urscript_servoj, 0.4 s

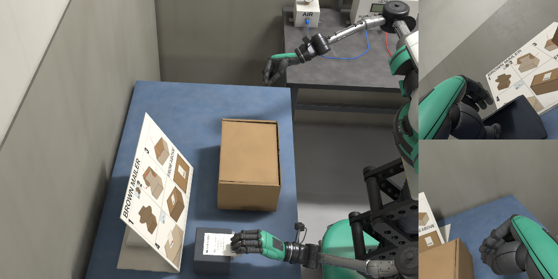R joints 65 90 -61 127 55 -34 105, 529 -256 231, 40 68 -62, 86 -51 -1, 0, tips 14 44 123, 22 53 126, 4 50 125, -12 51 122, -27 53 109. L joints 54 65 -87 94 -71 -57 145, 610 330 76, 91 1 -41, -41 0 -91, 34, tips 15 -22 125, 21 -71 125, 4 -71 125, -13 -72 121, -28 -73 109. Torso joints 239. Base. Camera 641 1222 1433, 5 -70 -71, -100 -7 1
servoj([1.1347, 1.5748, -1.0597, 2.2093, 0.9522, -0.5877, 1.8265]) # right
rq_move(255) # right
set_thumb([0.014, 0.044, 0.123]) # right
set_index([0.022, 0.053, 0.126]) # right
set_middle([0.004, 0.050, 0.125]) # right
set_ring([-0.012, 0.051, 0.122]) # right
set_little([-0.027, 0.053, 0.109]) # right
servoj([0.9423, 1.1362, -1.5103, 1.6340, -1.2387, -1.0025, 2.5290]) # left
rq_move(165) # left
set_thumb([0.015, -0.022, 0.125]) # left
set_index([0.021, -0.071, 0.125]) # left
set_middle([0.004, -0.071, 0.125]) # left
set_ring([-0.013, -0.072, 0.121]) # left
set_little([-0.028, -0.073, 0.109]) # left
set_torso([0.239])
set_base([0.000, 0.000, 0.0000])

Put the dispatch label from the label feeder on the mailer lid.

set_thumb([0.015, 0.045, 0.122]) # right
set_index([0.022, 0.051, 0.125]) # right
servoj([0.9420, 1.1368, -1.5103, 1.6352, -1.2375, -1.0023, 2.5276]) # left
rq_move(205) # left
set_thumb([0.015, -0.031, 0.125]) # left
set_index([0.021, -0.064, 0.125]) # left
set_middle([0.004, -0.062, 0.125]) # left
set_ring([-0.013, -0.063, 0.121]) # left
set_little([-0.028, -0.065, 0.109]) # left
set_base([0.000, 0.000, -0.0002])
